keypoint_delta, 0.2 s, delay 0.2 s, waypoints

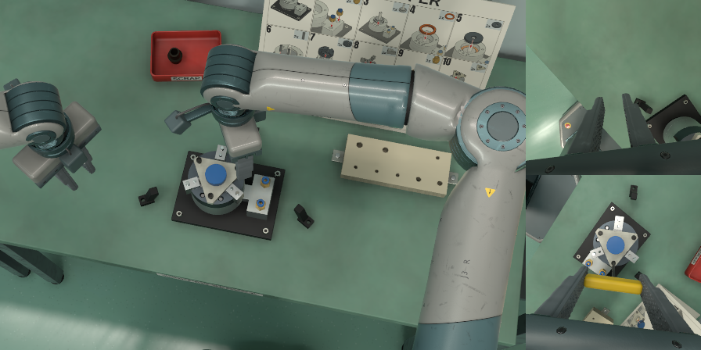R -33 1118 423, 0 100 0, -30 0 95, 79. L -299 1169 395, 0 100 0, 66 0 75, 29. Base. Camera 1328, 1 95 32, 100 -1 0

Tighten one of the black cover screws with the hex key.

R501502500408500531589500471 L500500500 B500500500
